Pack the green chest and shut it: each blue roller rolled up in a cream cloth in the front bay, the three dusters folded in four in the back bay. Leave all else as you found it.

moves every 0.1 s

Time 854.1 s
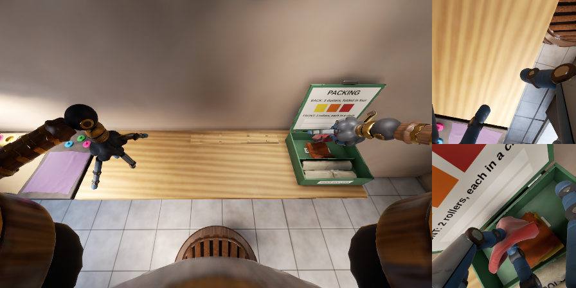C557 R656673383500582558500558418000t500491679i615500677m500511679r384500677e670549263 L398663338500600500586500449080t500550679i646500657m500451679r354500657e333593255 E500556

hold
hold
hold
hold
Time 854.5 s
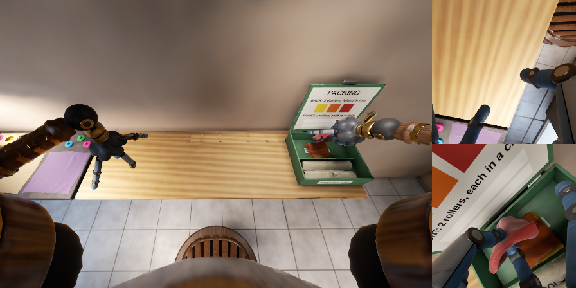C557 R656673383500582558500558418000t500491679i615500677m500511679r384500677e670549263 L398663338500600500586500449080t500550679i646500657m500451679r354500657e333593255 E500556

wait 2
R499502501
R499506504
R499508506
R500508507
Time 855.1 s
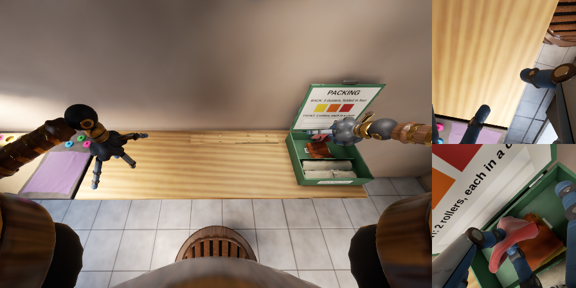C557 R656675385500582558500558418000t500491679i615500677m500511679r384500677e670551265 L398663338500600500586500449080t500550679i646500657m500451679r354500657e333593255 E500556

R500505509
R500502511
R499501512
R499501512
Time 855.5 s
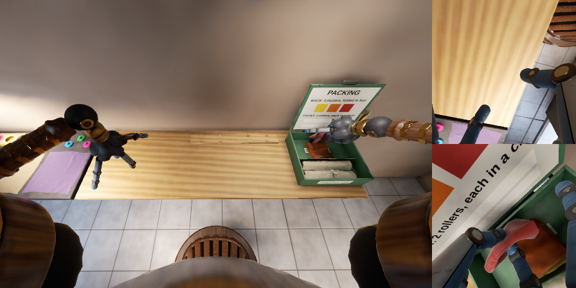C557 R656677390500582558500558418000t500491679i615500677m500511679r384500677e669553270 L398663338500600500586500449080t500550679i646500657m500451679r354500657e333593255 E500556

R499501510
R499502506
R500502502499500500500
R500503499e498502507
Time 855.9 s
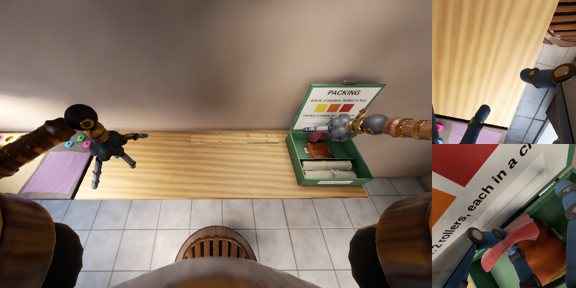C557 R656679394500582557500557418000t500491679i615500677m500511679r384500677e668553274 L398663338500600500586500449080t500550679i646500657m500451679r354500657e333593255 E500556

R500504497499500500500e500507501
R500505495498500500500e501511499
R499504495e501510499
R499504495498500499500e501509498
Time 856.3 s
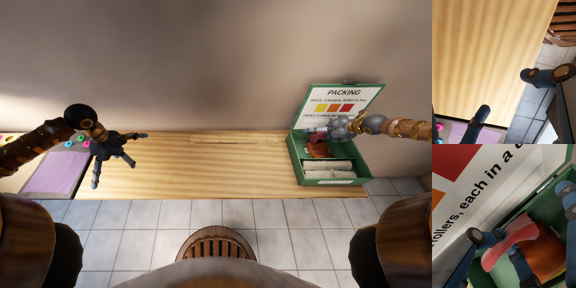C557 R656681392500583555500555417000t500491679i615500677m500511679r384500677e669556273 L398663338500600500586500449080t500550679i646500657m500451679r354500657e333593255 E500556

R500503494496500499500e499503504
R500503493494501500500e497495509
R500502491494501500500e497494509
R499502488493500500500e499498503
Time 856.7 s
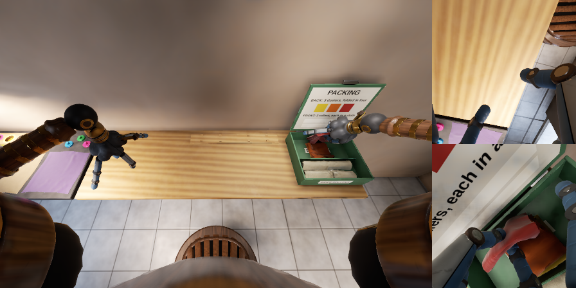C557 R656683389501587549499549413000t500491679i615500677m500511679r384500677e668556274 L398663338500600500586500449080t500550679i646500657m500451679r354500657e333593255 E500556

R499501487493500500500e499500503
R500502487493500500500e499500503
R499504487491500500500e497498509
R500504489490500500500e496498513
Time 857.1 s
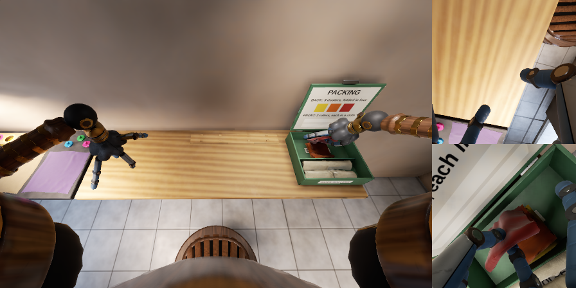C557 R656684384501592539499539408000t500491679i615500677m500511679r384500677e668555275 L398663338500600500586500449080t500550679i646500657m500451679r354500657e333593255 E500556

R499506490489500500500e495501515
R499506490489500500500e494500517
R499506490489500500500
R500506491489500500500
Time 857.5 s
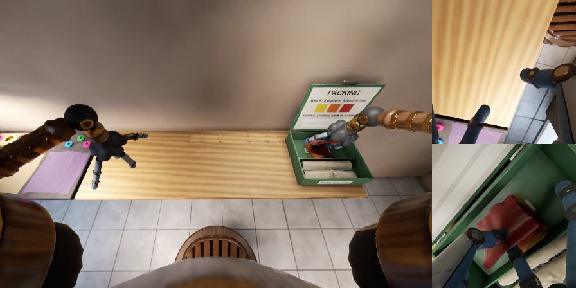C557 R656688379500597523499523403000t500491679i615500677m500511679r384500677e666555280 L398663338500600500586500449080t500550679i646500657m500451679r354500657e333593255 E500556

R500506492490500500500
R500506493490500500500
R499506495490500500500
R499506495491500500500
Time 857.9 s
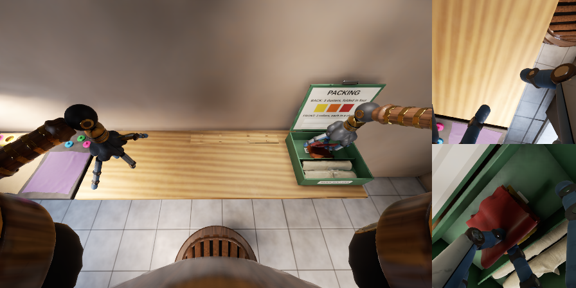C557 R656691376500600508499508400000t500491679i615500677m500511679r384500677e663557287 L398663338500600500586500449080t500550679i646500657m500451679r354500657e333593255 E500556

R499506496491500499500
R500505496491500499500
R500505497491500500500
R500506496492500500500e493517513
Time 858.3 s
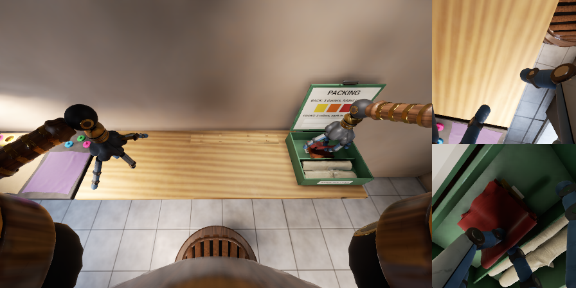C557 R656694374500600495499495400000t500491679i615500677m500511679r384500677e660561294 L398663338500600500586500449080t500550679i646500657m500451679r354500657e333593255 E500556

R499507497492500499500e493520511
R500507497492500499500e492520512
R500506498492500500500e490516514
R500503499493500500500
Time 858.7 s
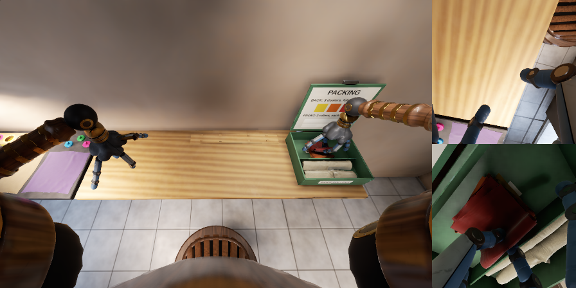C557 R656697373500599483499483401000t500491679i615500677m500511679r384500677e657568298 L398663338500600500586500449080t500550679i646500657m500451679r354500657e333593255 E500556

R499501499
hold
hold
R500499499
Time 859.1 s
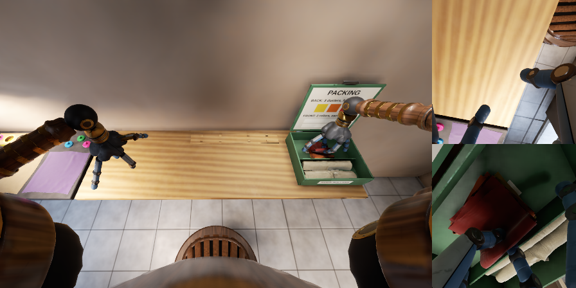C557 R656698372500598479499479402000t500491679i615500677m500511679r384500677e656569300 L398663337500600500586500449080t500550679i646500657m500451679r354500657e333593254 E500556

Ri501500500
R500500500t500511493i508500496m500483489r492500496
R500501501t500503497i520500489m500494496r483500491
R499502502t500495500i520500488m500503500r479500487
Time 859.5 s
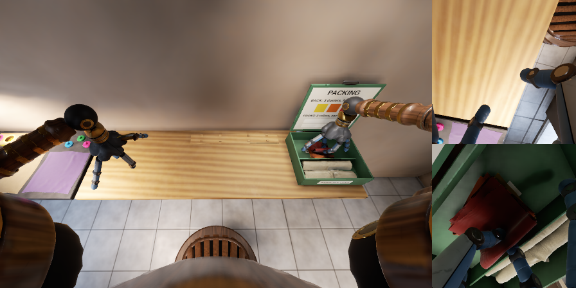C557 R656698373500598479499479402000t500491679i623500673m500511679r377500674e656570301 L398663338500600500586500449080t500550679i646500657m500451679r354500657e333593255 E500556

R499501502t500496500i516500489r482500488
R499501502t500492501i514500489m500508501r486500489
R500501502t500496501m500504501r490500492
R500501501t500495500m500506500
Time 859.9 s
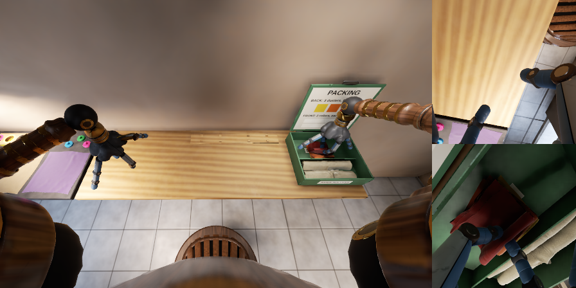C557 R656699374500598479499479402013t500483679i643500660m500516679r357500660e655571302 L398663338500600500586500449080t500550679i646500657m500451679r354500657e333593255 E500556

R499501501t500498500i503500498m500503500
Rt500495500m500505500
R500499500
hold
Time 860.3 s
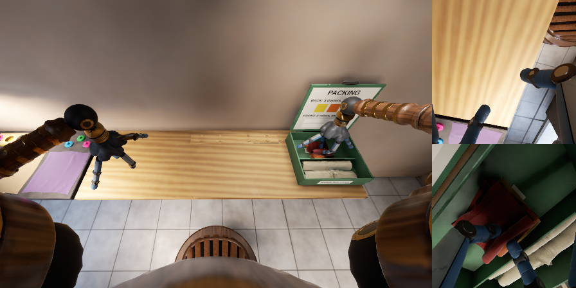C557 R656700375500598479499479402022t500479679i646500657m500520679r355500658e654572302 L398663338500600500586500449080t500550679i646500657m500451679r354500657e333593254 E500556

Rt500498500m500502500
R499498498m500502500
R499496498501500500500t500498500m500503500
R500493497502500500500
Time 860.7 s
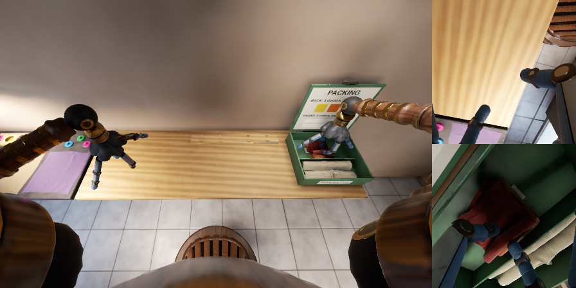C557 R656699375500598480499480402026t500477679i646500657m500523679r355500658e655571302 L398663337500600500586500449080t500550679i646500657m500451679r354500657e333593254 E500556

R500490496502500500500t500498500m500503500
R500489496t500498500
R500489496502500500500t500498500m500502500
R500490495503500500500t500498500m500502500
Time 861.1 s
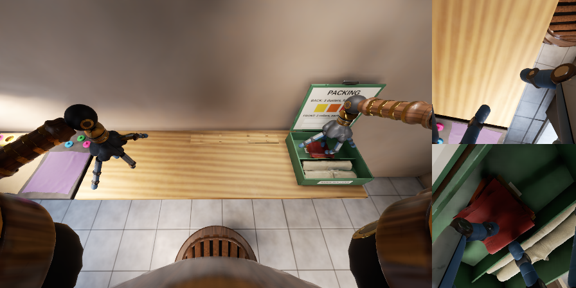C557 R656695373500599483499483401031t500474679i646500657m500525679r355500658e657567298 L398663338500600500586500449080t500550679i646500657m500451679r354500657e333593255 E500556

R500490494503500500500t500498500m500502500
R500489493504500500500
R500489492504500500500t500498500m500502500
R499488490504500501500
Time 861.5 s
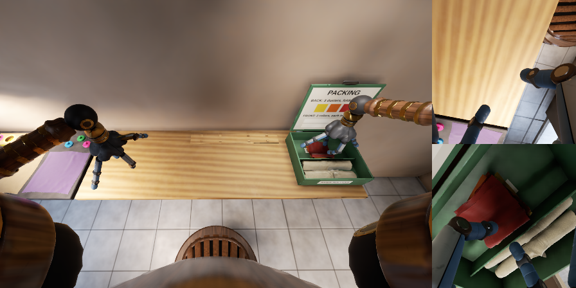C557 R656691371501599488500488401035t500472679i646500658m500527679r355500658e661562293 L398663338500600500586500449080t500550679i646500657m500451679r354500657e333593255 E500556

R499486490504500501500t500498500m500503500
R498484488504500500500m500502500
R496482487505500500500t500498500m500503500
R494479485506500500500t500498500
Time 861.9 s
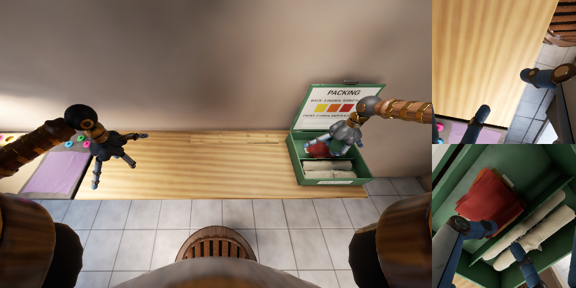C557 R655684367501600495500495400040t500470679i646500658m500530679r355500658e664554284 L398663338500600500586500449080t500550679i646500657m500451679r354500657e333593255 E500556

R493476483506500501500t500497500m500502500
R491475481506500501500
R490475481506500500500t500498500m500502500
R489476482505500500500
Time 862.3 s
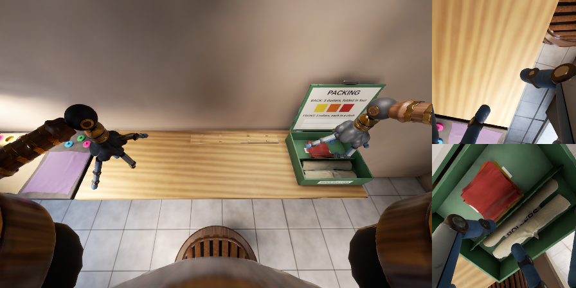C557 R651674360501600505500505400045t500467679i646500658m500532679r355500658e667543272 L398663338500600500586500449080t500550679i646500657m500451679r354500657e333593255 E500556

R490478483505500501500t500498500m500503500
R492482486506500501500
R494486489506500501500
R497492493
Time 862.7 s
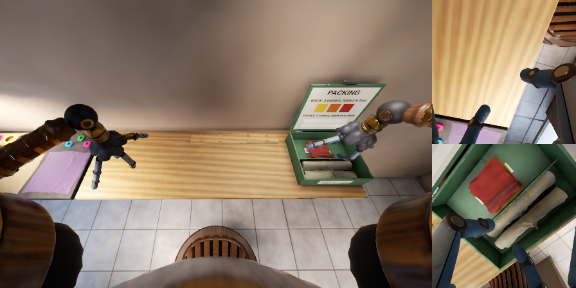C557 R648666354501599513500513401049t500466679i646500658m500535679r355500658e668536262 L398663338500600500586500449080t500550679i646500657m500451679r354500657e333593255 E500556

R499497497
hold
hold
hold
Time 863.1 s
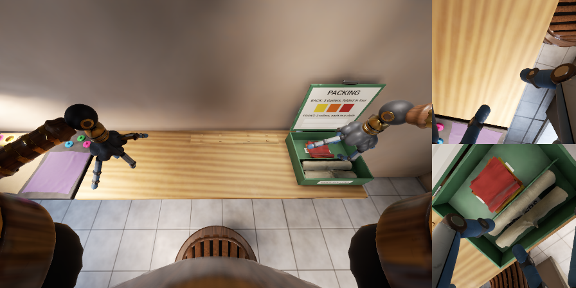C557 R648665354500599514500514401050t500466679i646500658m500535679r355500658e668536261 L398663338500600500586500449080t500550679i646500657m500451679r354500657e333593255 E500556

R501492500503500500500m500499500
R502484502507500500500t500501500m501500500
R502478505508500500500t500504498i499500501m500495498r502500501
R503476507508500500500t500502500i499500500m500498500r499500499
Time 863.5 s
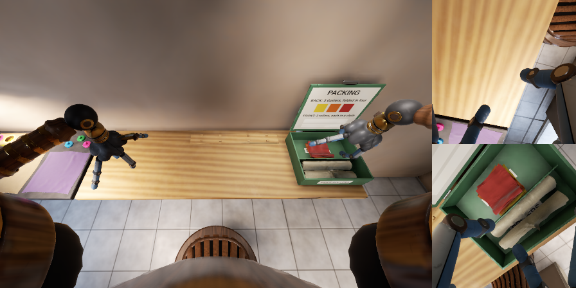C557 R648660356500598521500521402047t500467679i646500658m500534678r355500658e668533256 L398663338500600500586500449080t500550679i646500657m500451679r354500657e333593255 E500556

R503473510508500500500t500502499m500497499r500500501
R504471512508500500500t500500501i501500499m500500501r498500499
R503470513508500500500t500501499i503500497m500498499r501500501
R504469513508500500500t500503499i501500499m500496499r504500503
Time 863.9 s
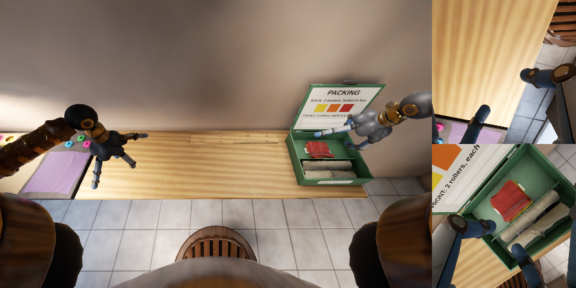C557 R650647361501594533500533406044t500468678i642500661m500532678r354500658e668528250 L398663338500600500586500449080t500550679i646500657m500451679r354500657e333593255 E500556

R504468514508500500500t500501500i504500497m500499500r500500499
R504469515508500500500t500502500i502500498m500496499r502500502
R504471516508500500500t500498501i505500495m500501501r497500498
R504472516508500500500t500502499i499500500m500496499r502500502
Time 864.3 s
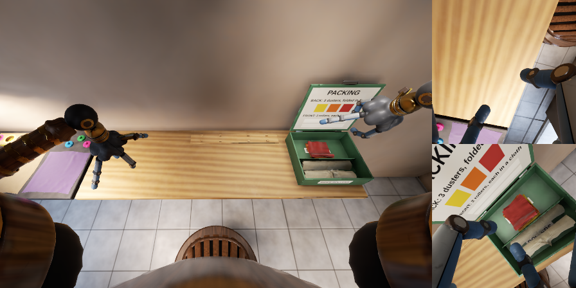C557 R652634369501590543500543410039t500470678i643500660m500529677r355500659e667524246 L398663338500600500586500449080t500550679i646500657m500451679r354500657e333593255 E500556

R504473517507500500500t500499500i502500498m500501500r499500499
R503473519506500500500t500503499i498500502m500496499r501500501
R502472522506500500500t500503499i494500505m500496498r503500502
R503472524507500500500t500500501i502500499m500501501r496500496
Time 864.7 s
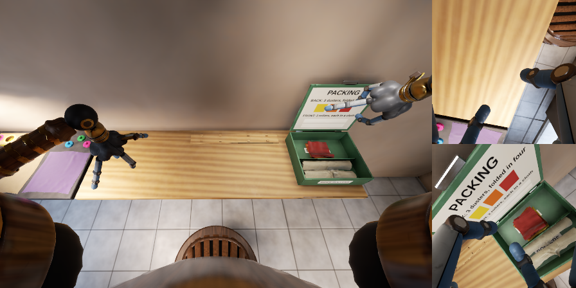C557 R654622378501586552500552414034t500472677i642500661m500526677r358500661e666523246 L398663338500600500586500449080t500550679i646500657m500451679r354500657e333593255 E500556

R503472525507500500500t500499501i503500498m500501501r497500497
R503473526506500500500t500501500i498500501m500499500r502500501
R502476526506500500500t500499500i501500499m500501501r498500498
R502480525507500500500t500503499i499500501m500497499r502500502
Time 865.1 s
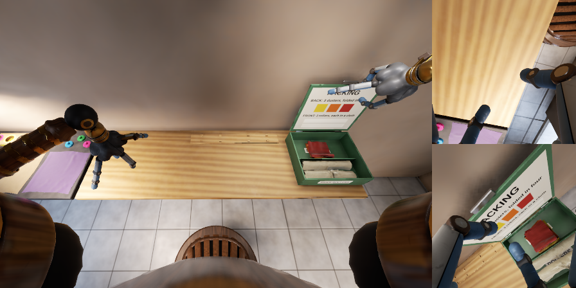C557 R655611390500581559500559419035t500472678i642500661m500526677r358500661e666523249 L398663338500600500586500449080t500550679i646500657m500451679r354500657e333593255 E500556

R501485522507500500500t500499501i504500497m500501501r496500497
R501490519506500500500t500503499i498500502m500496498r502500502
R501496518504500500500t500503499i495500504m500496498r508500506
R500500516t500499501i502500498m500503502r498500498
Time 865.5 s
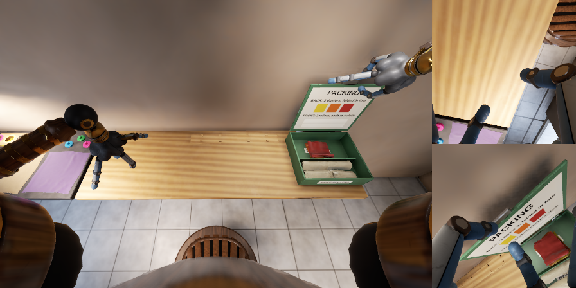C557 R656606400500576565500565424030t500474677i642500661m500524676r358500661e666525254 L398663338500600500586500449080t500550679i646500657m500451679r354500657e333593255 E500556

R500503516
R499505515
R500506513i502500498
R499506511e498503516
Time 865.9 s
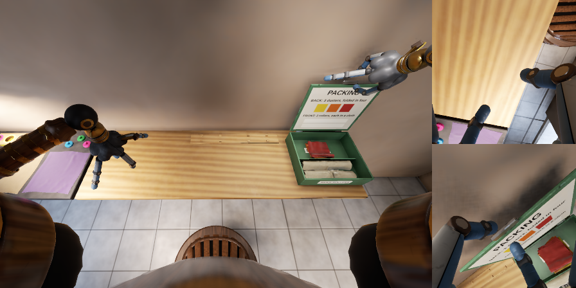C557 R656609407500576565500565424037t500472679i646500658m500528679r354500658e666528260 L398663338500600500586500449080t500550679i646500657m500451679r354500657e333593255 E500556

R499506508
R499505506
R500503502
hold
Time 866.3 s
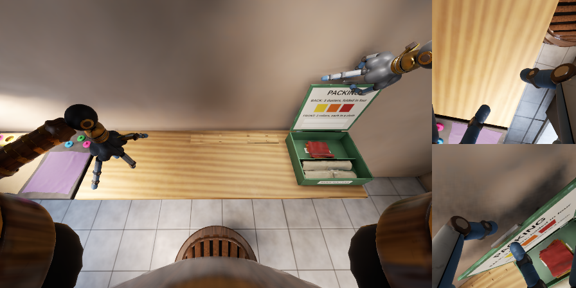C557 R656612410500576565500565424037t500472679i646500657m500528679r354500657e666529264 L398663338500600500586500449080t500550679i646500657m500451679r354500657e333593255 E500556

hold
R499498499
hold
hold
R500504500
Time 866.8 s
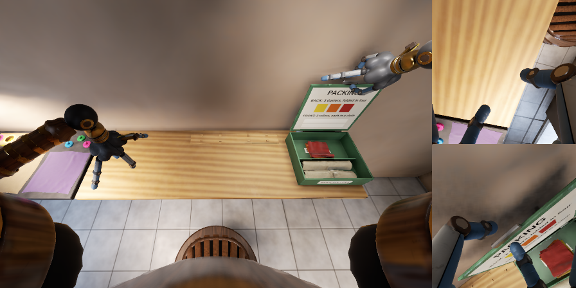C557 R656612410500576565500565424037t500472679i646500657m500528679r354500657e666529264 L398663338500600500586500449080t500550679i646500657m500451679r354500657e333593255 E500556

R500508500
R499511500
R499510500
R500509499
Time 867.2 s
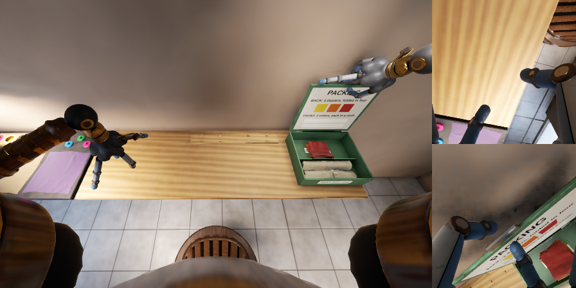C557 R656616411500576565500565424037t500472679i646500657m500528679r354500657e666531265 L398663338500600500586500449080t500550679i646500657m500451679r354500657e333593255 E500556

R500507499
R499505499
R499504499
R499503498
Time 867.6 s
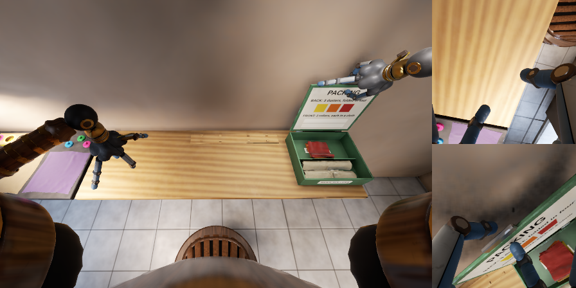C557 R656619411500576565500565424037t500472679i646500657m500528679r354500657e667533266 L398663338500600500586500449080t500550679i646500657m500451679r354500657e333593255 E500556

R500502498
hold
R500500499
hold
R499499499
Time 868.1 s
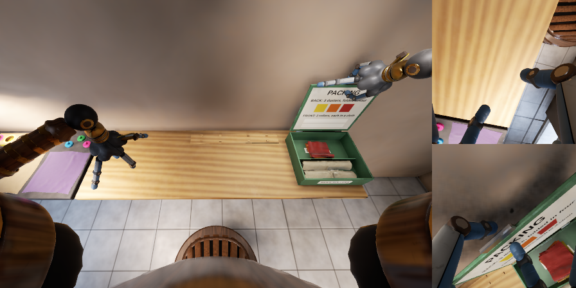C557 R656620411500576565500565424037t500472679i646500657m500528679r354500657e667534266 L398663338500600500586500449080t500550679i646500657m500451679r354500657e333593255 E500556

R499498498t500501500m500499500
R499498495
R500498492501500500500
R500497490t500501500m500499500
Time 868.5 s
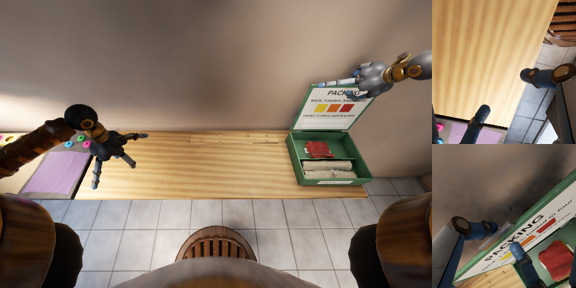C557 R656620409500575566500566425036t500472679i646500657m500528679r354500657e667533264 L398663338500600500586500449080t500550679i646500657m500451679r354500657e333593255 E500556

R499497488m500498499
R499497487501500500500t500504498i497500503m500494497r503500503
R500497486t500505498i493500506m500493497r507500506
R499497486t500505498i493500506m500494498
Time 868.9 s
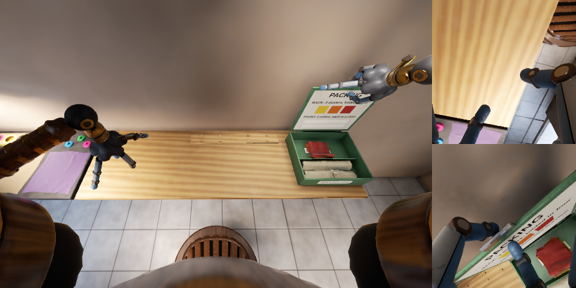C557 R656619404500574567500567426027t500476678i642500661m500522677r358500661e668532259 L398663338500600500586500449080t500550679i646500657m500451679r354500657e333593255 E500556

R499497487t500502499i492500506m500497499r508500506
R499498487t500502499i492500506m500498499r508500506
R499498486t500501500i492500506m500499500r508500506
R500498485t500502499i492500505m500498499r508500505
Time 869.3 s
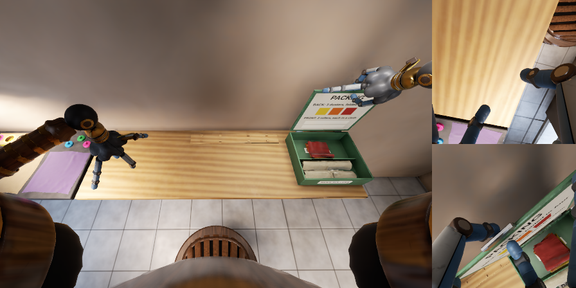C557 R656618398500574567500567426024t500476678i634500667m500520676r365500667e668530254 L398663338500600500586500449080t500550679i646500657m500451679r354500657e333593255 E500556

R500498485t500501499i493500505m500499500r508500505
R500498486t500502499i494500504r507500504
R499498487i494500503r508500505
R499499490t500503499i497500502m500499500
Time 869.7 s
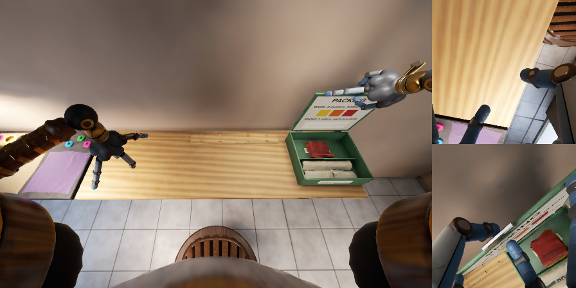C557 R656618393500574567500567426023t500476678i627500671m500519676r372501671e668529249 L398663338500600500586500449080t500550679i646500657m500451679r354500657e333593255 E500556

R500499492i497500502r506500503
R500499495t500503499i495500502r505499503
Rt500503499i497500501m500499500r505499503
Ri497499501
Rt500504499i496499502m500499500r505499502
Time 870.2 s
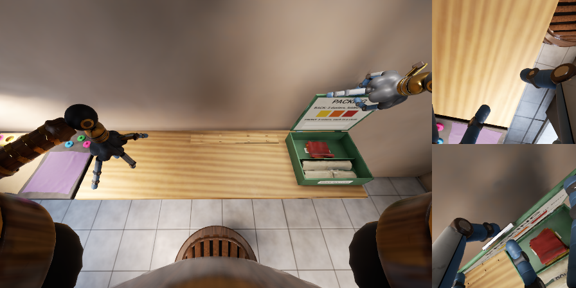C557 R656618392500575567500567425021t500477678i625501672m500518676r374501672e668529247 L398663338500600500586500449080t500550679i646500657m500451679r354500657e333593255 E500556

R500500498t500503499i497499502m500500501r504499502
R500500496t500500501i515499490m500506503r486499491e499497500
R500501493t500499501i518499488m500507503r482499488
R499501490t500499501i517500488r483500488
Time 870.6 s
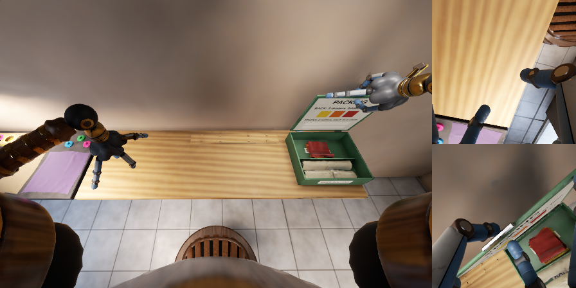C557 R656618390500575567500567425027t500476679i639500663m500523679r362500664e668528246 L398663338500600500586500449080t500550679i646500657m500451679r354500657e333593255 E500556

R499501489t500499500i512500490r488500490
Ri506500495r494500495e504512493
R500499497i503500498e508527492
Re508531494
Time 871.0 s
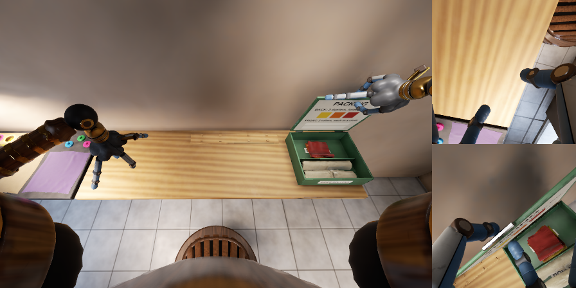C557 R656618388500575567500567425029t500476679i647500657m500524679r353500657e670533243 L398663338500600500586500449080t500550679i646500657m500451679r354500657e333593255 E500556

Re507532494
Re506532495
Re505532496
Re504533497
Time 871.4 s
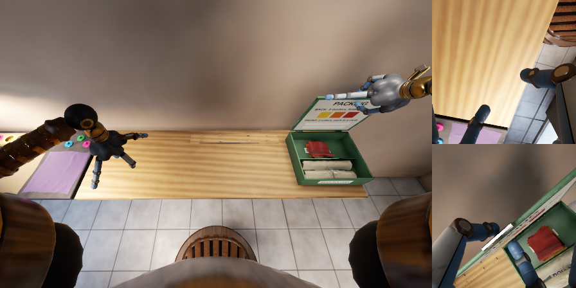C557 R656618388500575567500567425029t500476679i646500657m500524679r353500657e672546239 L398663338500600500586500449080t500550679i646500657m500451679r354500657e333593255 E500556

Re503534498
Re503535498
Re502535499
Re500533500
